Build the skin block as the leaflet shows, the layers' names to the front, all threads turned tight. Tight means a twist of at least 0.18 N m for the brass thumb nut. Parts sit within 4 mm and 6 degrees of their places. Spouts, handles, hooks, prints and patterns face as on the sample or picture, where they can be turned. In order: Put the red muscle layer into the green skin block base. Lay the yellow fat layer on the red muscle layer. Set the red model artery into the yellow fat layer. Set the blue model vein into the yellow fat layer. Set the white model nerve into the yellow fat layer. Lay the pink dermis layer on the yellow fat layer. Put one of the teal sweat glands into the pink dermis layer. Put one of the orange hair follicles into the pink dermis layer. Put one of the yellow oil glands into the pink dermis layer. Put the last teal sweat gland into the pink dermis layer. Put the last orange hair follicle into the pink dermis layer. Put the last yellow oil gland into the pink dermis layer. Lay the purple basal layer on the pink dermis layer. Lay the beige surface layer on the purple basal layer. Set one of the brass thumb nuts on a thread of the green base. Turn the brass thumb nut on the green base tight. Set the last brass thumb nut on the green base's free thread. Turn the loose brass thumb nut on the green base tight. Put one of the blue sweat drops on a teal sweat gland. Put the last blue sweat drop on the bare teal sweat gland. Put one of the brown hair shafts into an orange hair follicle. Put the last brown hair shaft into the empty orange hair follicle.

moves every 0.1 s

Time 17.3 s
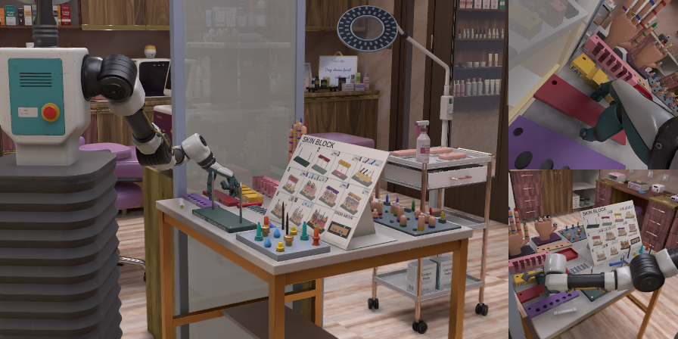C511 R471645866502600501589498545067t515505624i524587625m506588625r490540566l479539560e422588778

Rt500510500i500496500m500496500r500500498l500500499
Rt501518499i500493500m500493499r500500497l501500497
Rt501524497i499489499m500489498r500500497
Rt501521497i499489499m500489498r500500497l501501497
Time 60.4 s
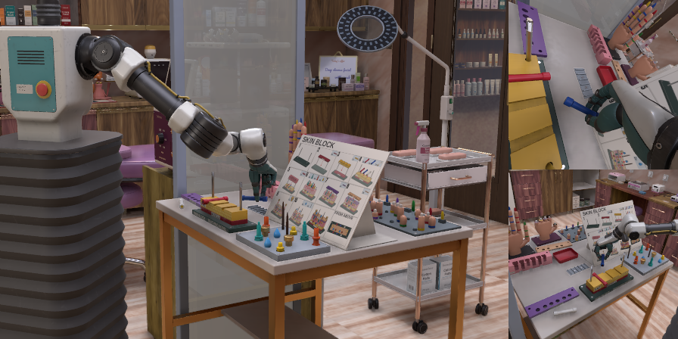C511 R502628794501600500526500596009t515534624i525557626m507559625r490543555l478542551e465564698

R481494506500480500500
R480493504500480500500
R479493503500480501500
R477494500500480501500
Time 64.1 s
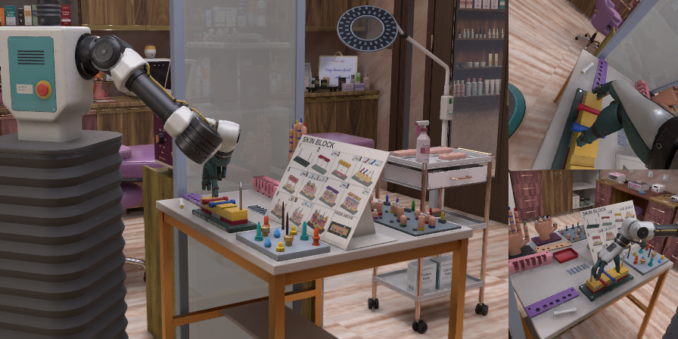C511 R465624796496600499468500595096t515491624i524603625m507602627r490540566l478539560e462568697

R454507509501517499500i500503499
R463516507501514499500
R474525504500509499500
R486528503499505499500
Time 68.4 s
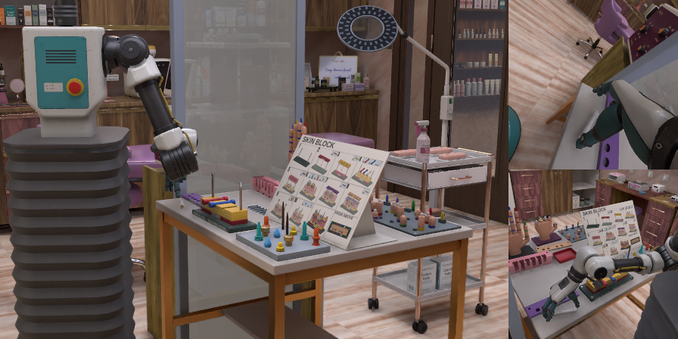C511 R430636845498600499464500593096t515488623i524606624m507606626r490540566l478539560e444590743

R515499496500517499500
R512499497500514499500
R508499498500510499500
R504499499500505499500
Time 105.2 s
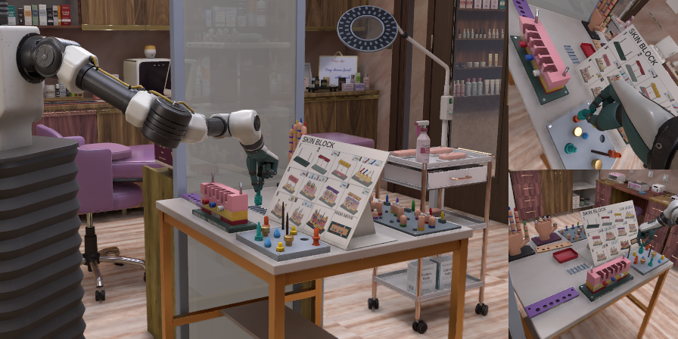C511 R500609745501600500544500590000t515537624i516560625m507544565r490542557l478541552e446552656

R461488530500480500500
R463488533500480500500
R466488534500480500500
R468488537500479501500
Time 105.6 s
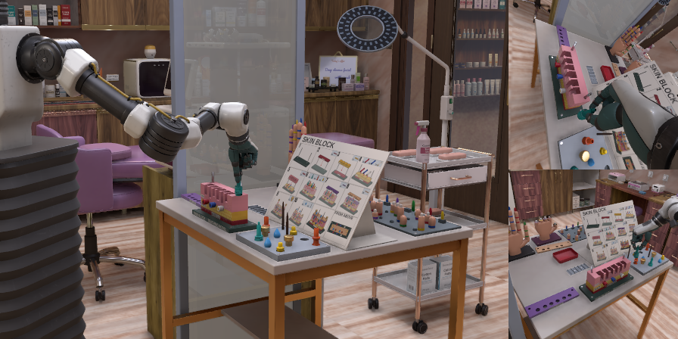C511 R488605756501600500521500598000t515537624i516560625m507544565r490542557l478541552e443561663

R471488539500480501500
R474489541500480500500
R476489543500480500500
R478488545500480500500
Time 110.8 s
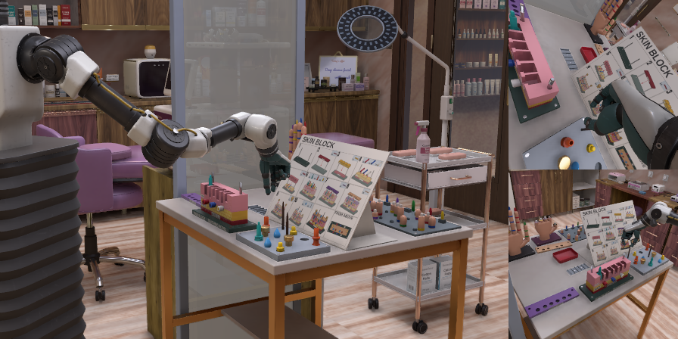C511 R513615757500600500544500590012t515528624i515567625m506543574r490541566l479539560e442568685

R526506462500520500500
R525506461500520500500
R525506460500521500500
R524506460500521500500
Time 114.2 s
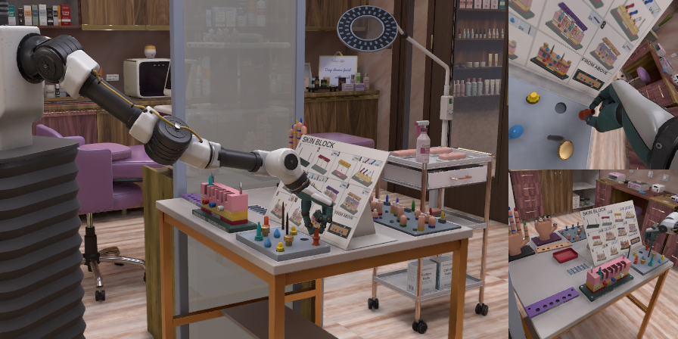C511 R542633713500600500595500530003t515534625i515561626m506543574r490541566l479539560e444565680

Rt500503499i500497499
R498498499t501507497i501493497m500500497r500500498l500500498
Rr500500497l501500497
Rt501508498i501492498m500500497
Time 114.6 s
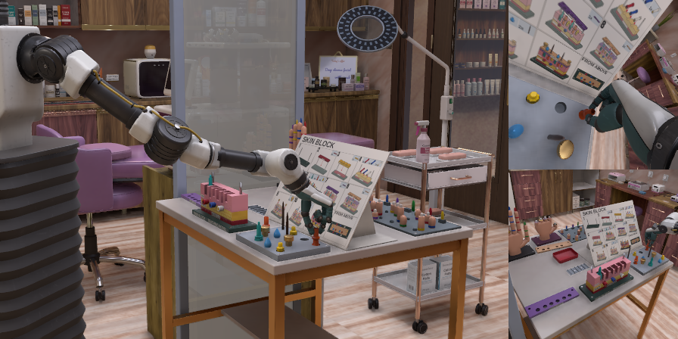C511 R542633713500600500595500530001t515535624i516559625m506544572r490541564l479539558e444565680

Ri501493498m500500497r500500497l501500497
Rm500500497r500500497
R498497500t501508498m500500497l500500498
Rm500500497r500500497l500501498
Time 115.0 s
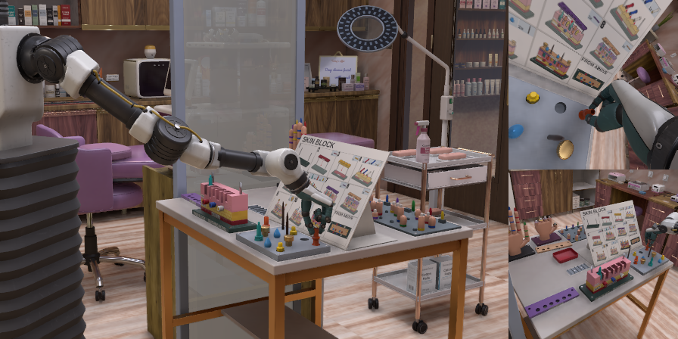C511 R542633713500600500595500530001t515535624i516559625m506544569r490540561l479539555e444565680

hold
R498497499i501493498m500500497r500501498l500501498
hold
hold
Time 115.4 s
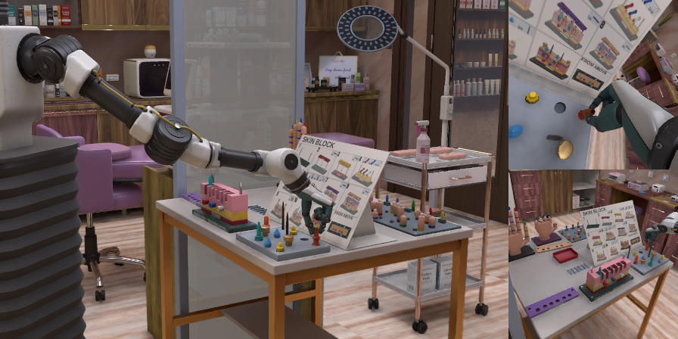C511 R542633713500600500595500530001t515535624i516559625m506544565r490541558l479540553e444565680

R498487500m500501499r500501499l500501499
R498475500
R498462500
R496456502
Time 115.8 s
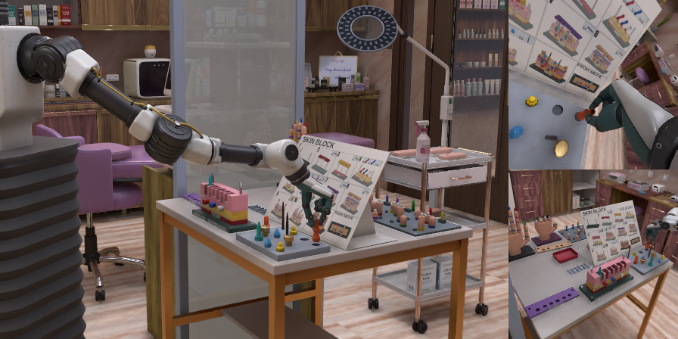C511 R542625713500600500595500530002t515535624i516559625m506545564r490542558l478541552e445563674

R492451509500499500500
R487450518500497500500
R480458530500495500500
R475469539500494501500
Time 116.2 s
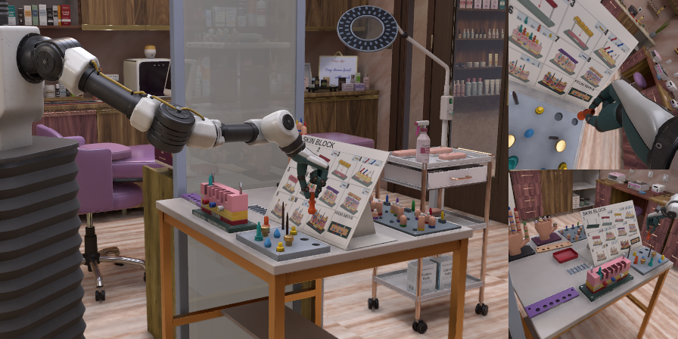C511 R538607719501600500594499534002t515535624i516559625m506545564r490542558l478541552e447555665

R470483547500493501500
R469493549500492500500
R468499550501492500500
R467499550501492500500
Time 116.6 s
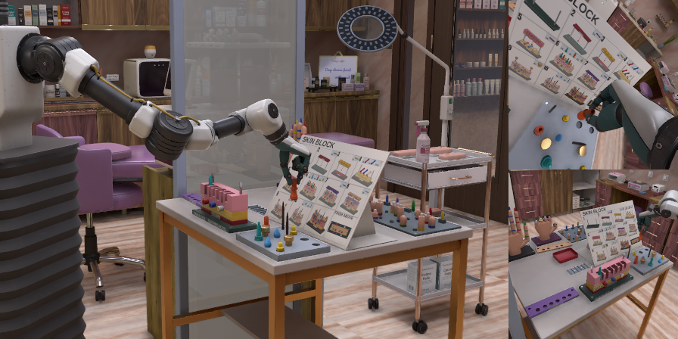C511 R526603739500600500590500543002t515535624i516559625m506545564r490542558l478541552e445562672

R466499548500492500500
R464499548500492500500
R462500546500492500500
R461500544500492500500
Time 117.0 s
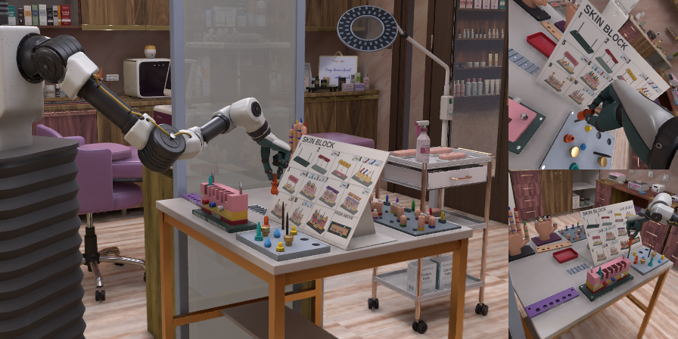C511 R513604758500600500585500552002t515535624i516559625m506545564r490542558l478541552e438572686

R459500543500492500500
R458499542500492500500
R456499540500492501500
R455499538500492500500
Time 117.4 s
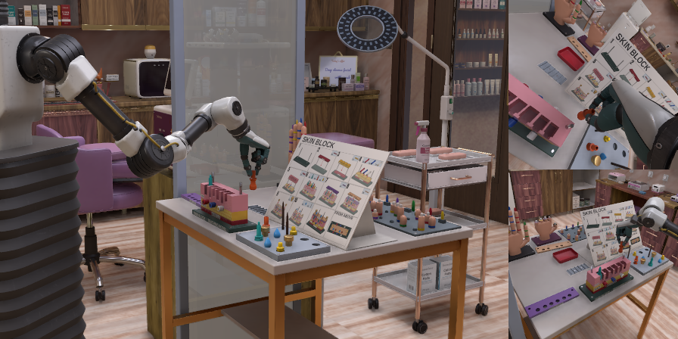C511 R496604775500600500579500562002t515535624i516559625m506545564r490542558l478541552e428580700

R454499537500493500500
R454500536500493500500
R454499536500492500500
R457499533500493500500
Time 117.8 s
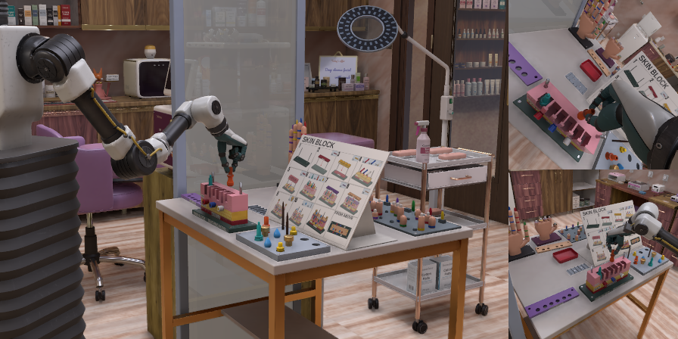C511 R479604790500600500572500569002t515535624i516559625m506545564r490542558l478541552e416584714

R464499527500494500500
R473499520500496500500
R485499510
hold
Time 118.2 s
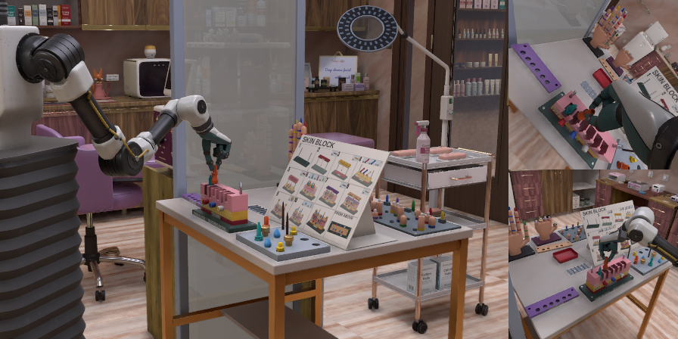C511 R468605799500600500568500574002t515535624i516559625m506545564r490542558l478541552e407585721

Rt502508498
hold
hold
hold
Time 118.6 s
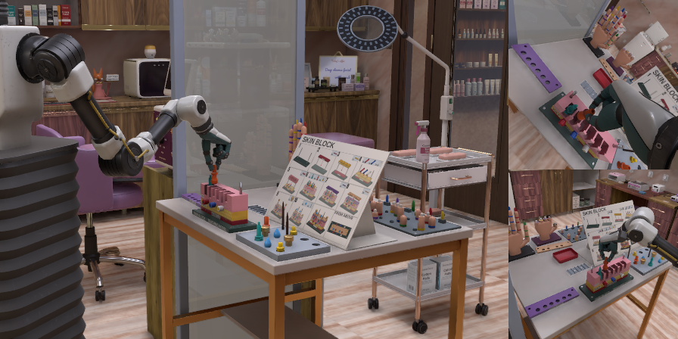C511 R468605799500600500568500574001t515535625i516559625m506545564r490542558l478541552e407585721

hold
R499499500
hold
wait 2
R499502499
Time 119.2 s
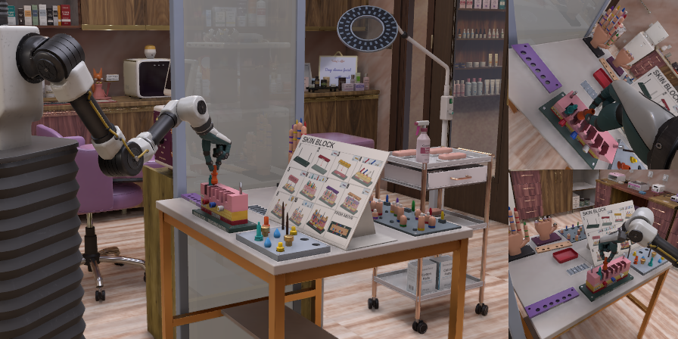C511 R468605799500600500568500574001t515535625i516559625m506545564r490542558l478541552e407585721

R499506498
R499509498
R499510499
R498514499
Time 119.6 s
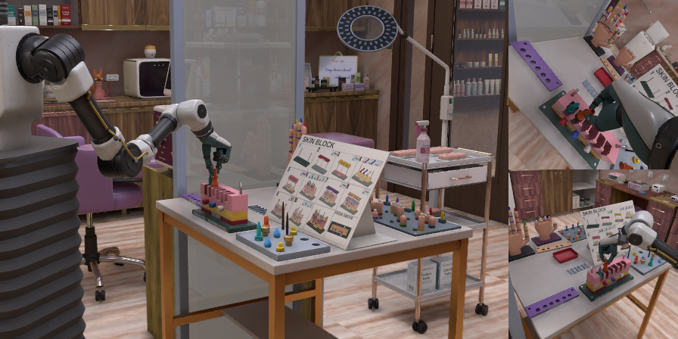C511 R468609799500600500568500574001t515535625i516559625m506545564r490542558l478541552e406586720

R498517499
R499516500
R499512500t501506498i501495498
R499507499t500502500i500498500
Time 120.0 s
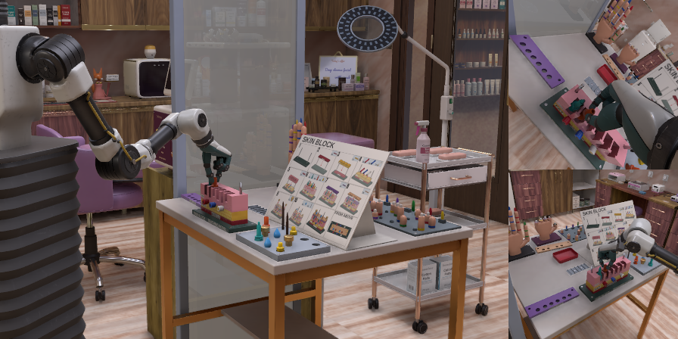C511 R468615799500600500568500574002t515535625i516559625m506545564r490542558l478541552e405587719

R498503499t500499500i500501500
Rt500497500i499503500
R499499500t500495500i499505500
Rt500493500i499507500m500500502r500500503l500499503
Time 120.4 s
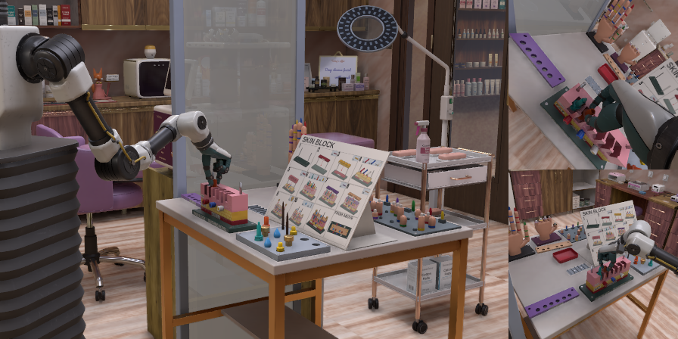C511 R468617798500600500568500574006t515532625i515562626m506545564r490542558l478541552e405587718

R499498500t500495500i500504500m500497505r500500504
Ri500501500m500499504r500499503
Rr500500502l501498503
R498493499m500500502r500500502l501498503
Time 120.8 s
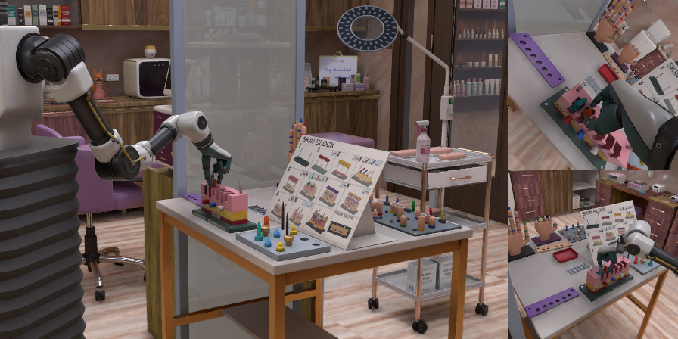C511 R468617798500600500568500574012t515528625i515566626m507543569r490541561l478539555e405587718

R499483499m500500502
R499475498m500500502r499500502l500500502
R500473496500501500500m500500502r499500502
R502481487500504500500m500500502
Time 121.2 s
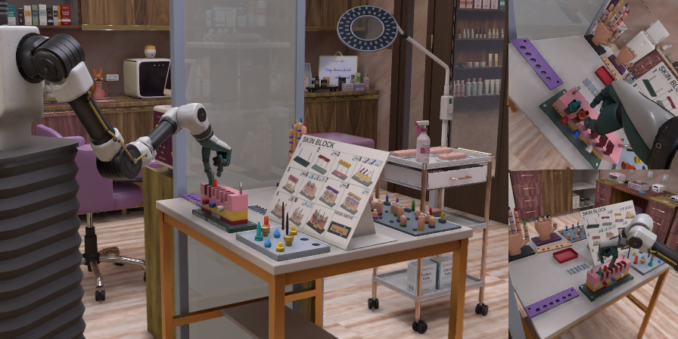C511 R468609798500600500568500573012t515528625i515566626m507543571r490541564l479538558e406586719

R506492476500508500500m500500502r500500501l500501501
R509503464500512500500m500500502r500499501
R512507455500516500500
R513509449500518500500m499501502r500499501
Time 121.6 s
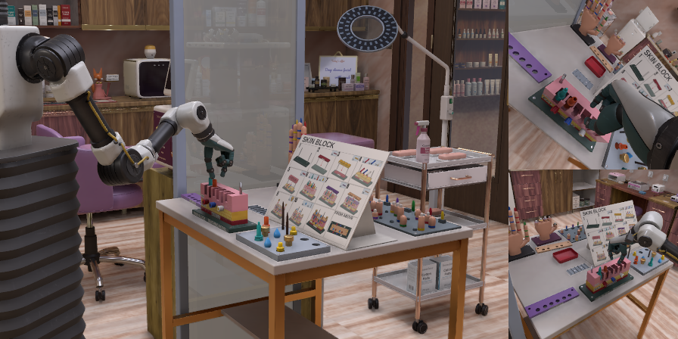C511 R472609785500600500579500562012t515528625i515566626m507543573r490541565l478539559e409589709

R514509447500518500500
R514509447500518500500
R515509447500518500500
R517509449500518500500
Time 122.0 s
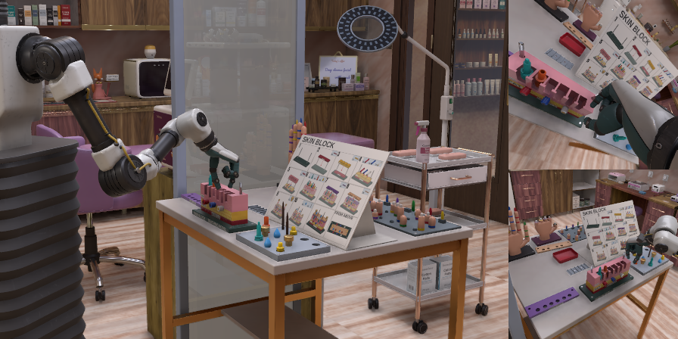C511 R478613764500600501591500540012t515528625i515566626m506544574r490540566l478539560e414590689

R519510449499519500500
R521509450499519500500
R522509451500519500500
R524509452500519500500
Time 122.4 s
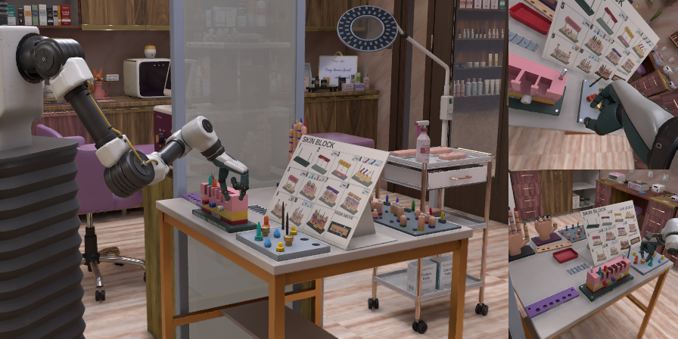C511 R486618744500600500599500516012t515528625i515566626m506544574r490540566l478539560e422584670

R526510453500519500500
R528509454499518500500
R530509455499518500500
R531509455500519500500
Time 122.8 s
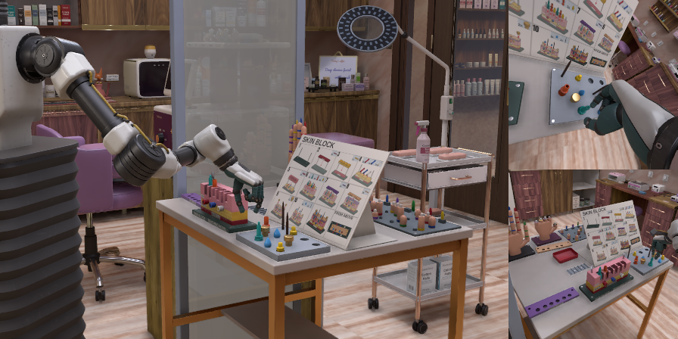C511 R496622727500600500600500494012t515528625i515566626m506544574r490540566l478539560e430572657

R531510456500519500500
R530509458500518500500
R530508458499518500500
R527507464499515499500
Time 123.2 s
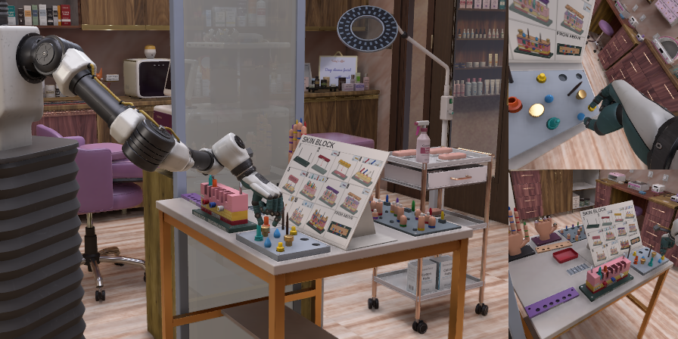C511 R508626709500600501595500468012t515528625i515566626m506544574r490540566l478539560e436563652

R521505471500512499500
R512503483500508500500
R505500492
hold
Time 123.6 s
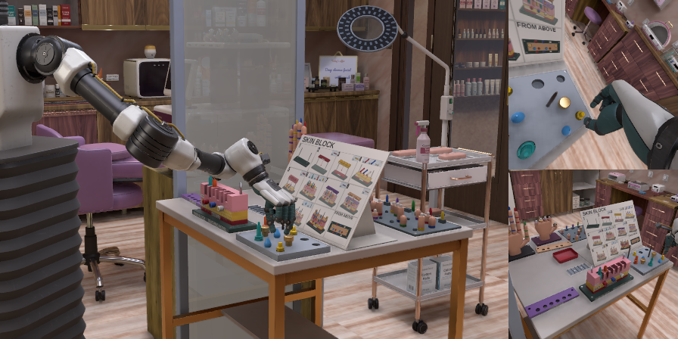C511 R516629699500600500589500454012t515528625i515566626m506544574r490540566l478539560e438562653

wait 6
R499498501
hold
hold
hold
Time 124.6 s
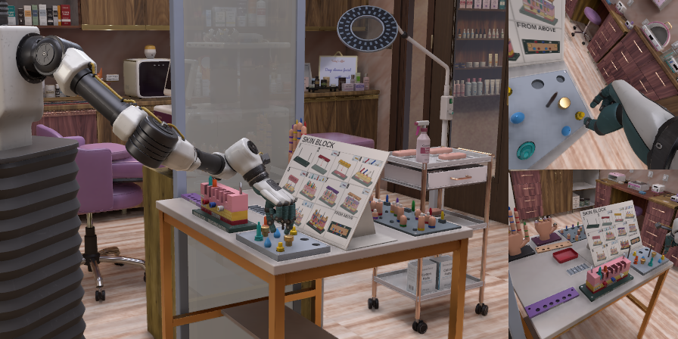C511 R516628699500600500589500454012t515528625i515566626m506544574r490540566l478539560e437562653

R500509501
R501519501t500506500i501494500
R499523502
R499517501500500499500t500506500i501493500
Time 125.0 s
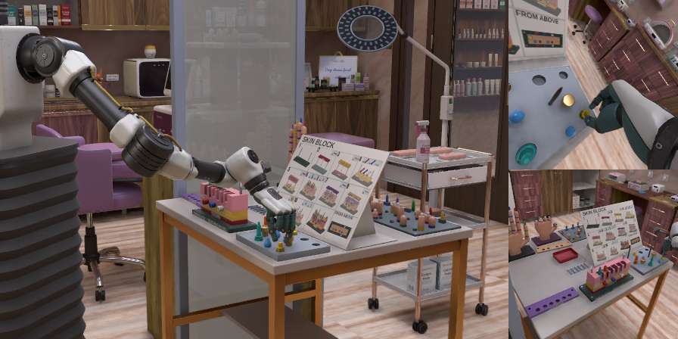C511 R517635699500600500589500454006t515532625i516562626m506544574r490540566l478539560e434568657

R499509501t500505500i500493500
R499502500t500505500i500494500
Rt500502499i500497499
Rt500506497i501493497m500500498r500500499l501500499
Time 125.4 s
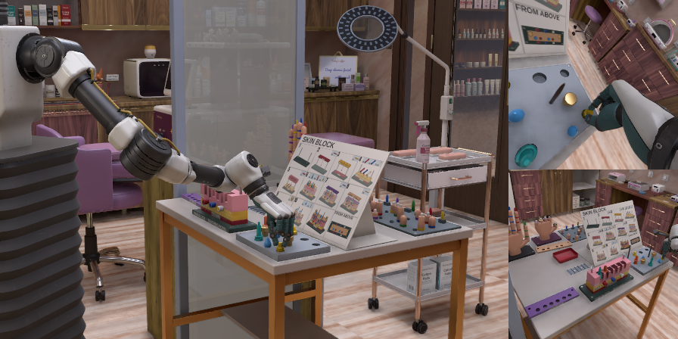C511 R516637699500600500589500454002t515534625i516558626m506544574r490540566l478539559e433571658

Rt501508497i502492497m501500497r500500497l501500497
Rt501509497
Rm500500497r500500497l501500497
R499492501m500500497r500500497l500500498
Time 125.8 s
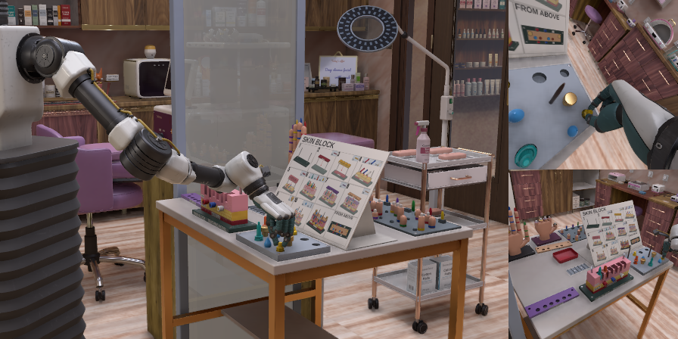C511 R516637699500600500589500454001t515535624i517557626m507544571r490540563l479539557e433571658

R499482500t500507498i500492497m500500497l500500498
R499473502m500500497r500500497l500500498
R497469505500499500500
R493472514500496500500m500500497r500501498l500501498
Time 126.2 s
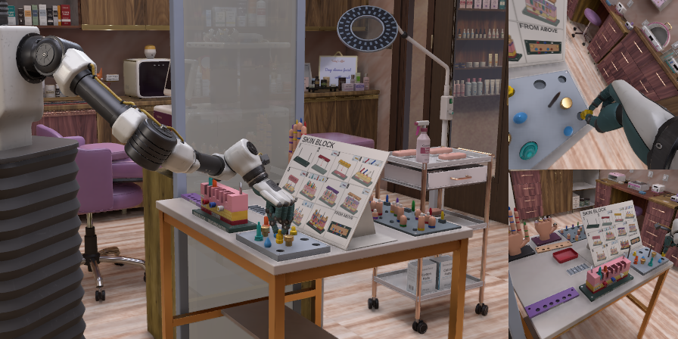C511 R516628700501600500589499455001t515535624i516557626m506544567r490540559l479539554e437564654

R487479525499492500500
R481484537500488500500
R477485545500486501500m500500498r500501499l500501499
R476484549500484500500
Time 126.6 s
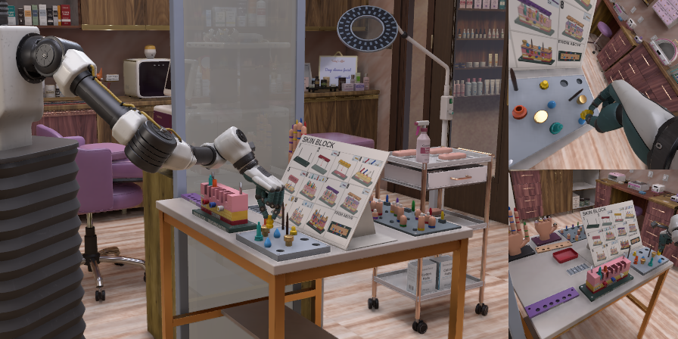C511 R509621715500600500595500470001t515535624i516557626m507544565r490541558l478541552e436565655

R475484551500484500500
R475484551500484500500
R475484550500484500500
R475484550500484500500
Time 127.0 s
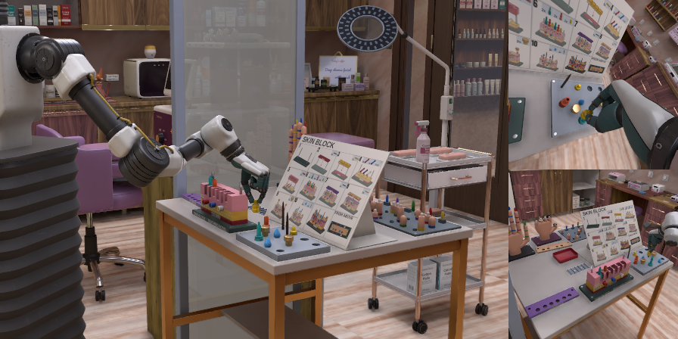C511 R500616733501600500599499489001t515535624i516557626m507544564r490541558l478541552e430577668

R475484550500484500500
R475484550500484500500
R475484550500484500500
R475484549500484500500
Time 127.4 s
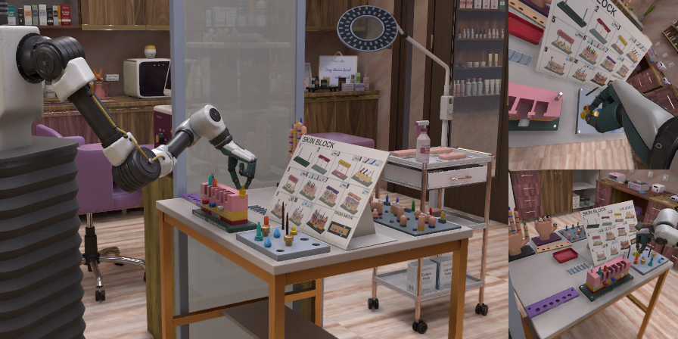C511 R490609755501600500599500514001t515535624i516557626m507544564r490541558l478541552e423585685

R475483550501484500500
R475483550501484500500
R475483550500484500500
R475484549500484500500
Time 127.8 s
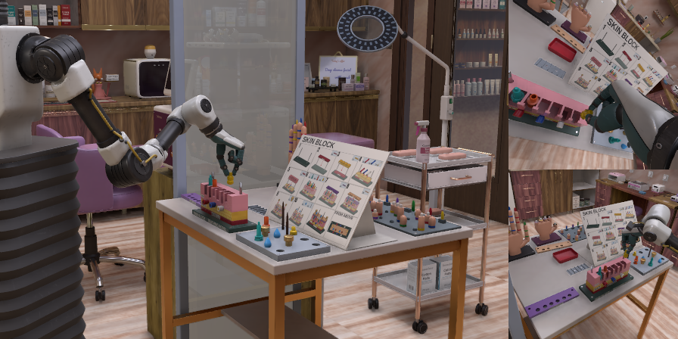C511 R481604773500600500594500533001t515535624i516557626m507544564r490541558l478541552e415587704

R475485548501484500500
R478492542501486500500
R482505533500489500500
R488516521500493500500
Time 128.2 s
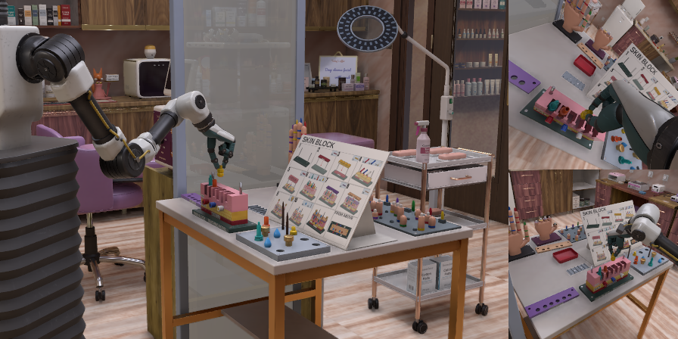C511 R473603791500600500585500552001t515535624i516557626m507544564r490541558l478541552e408586719

R493523510
R497519503501499500500
R498510500
hold
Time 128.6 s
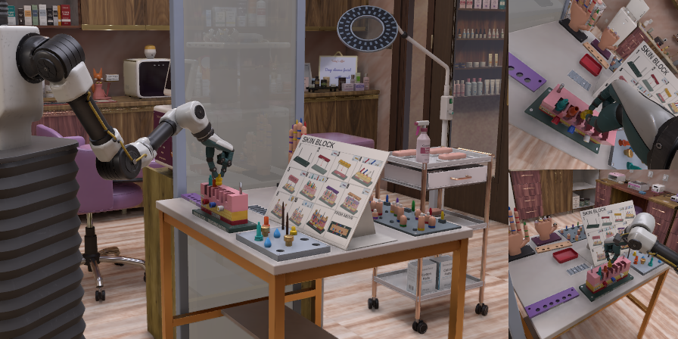C511 R472609793500600500585500553001t515535624i516557626m507544564r490541558l478541552e406587719

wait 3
R499498499
R499498498
hold
hold
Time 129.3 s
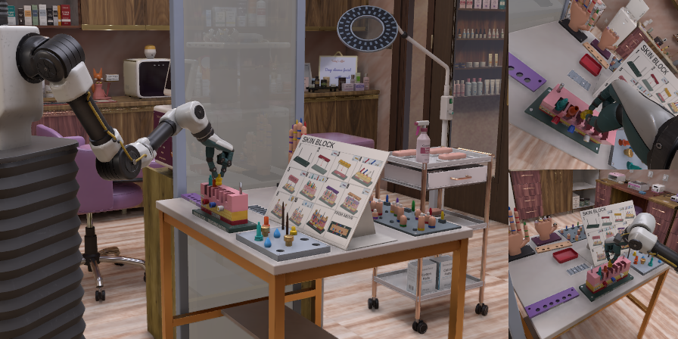C511 R472609793500600501585500553001t515535624i516557626m507544564r490541558l478541552e406587718

hold
R498502500
R497506500
R497510500
R498511500
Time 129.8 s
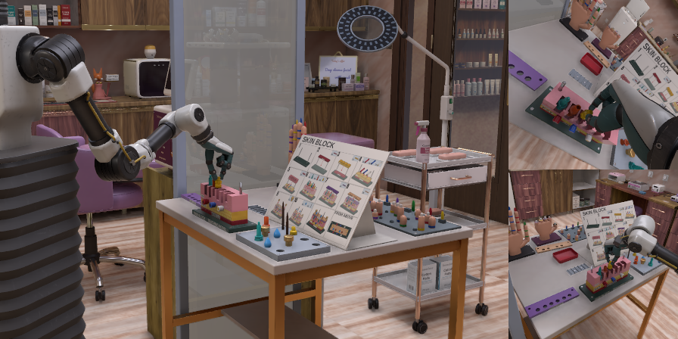C511 R471612793500600500585500553001t515535624i516557626m507544564r490541558l478541552e405587718

R498513499
R498513499t501505499i501494498r500501500
R499508500t500502500i500498500
R499503500t500499500i500501500r500499500
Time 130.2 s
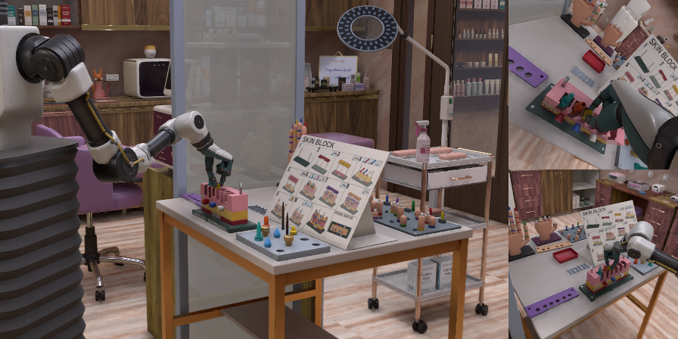C511 R471617793500600501585500553002t515534624i516557626m507544564r490542558l478541552e404588717

Rt500497500i500503500r500499500
Rt500495499i499505499
Rt500494500i499508500m500499504r500500503l500500502
Rt500497500i499506500m500500504r500500504l500500503
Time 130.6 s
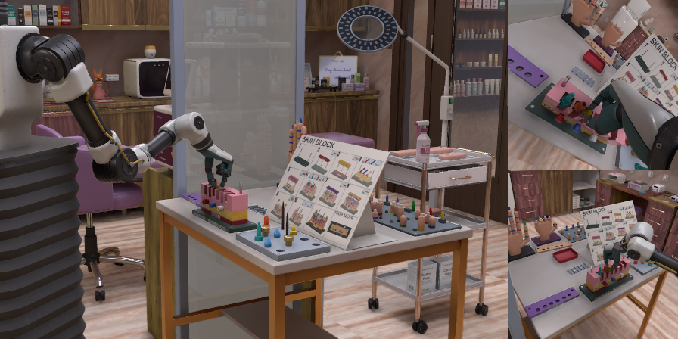C511 R471618793500600501585500553009t515530624i515563625m507544565r490541558l478541552e404588717

Ri500503500m500500503r500499503l500499503
R499493500m500500502r500500502l500499502
R499482499m500500502r500500502l501498504
R500477495t500499500m500500502r500500502
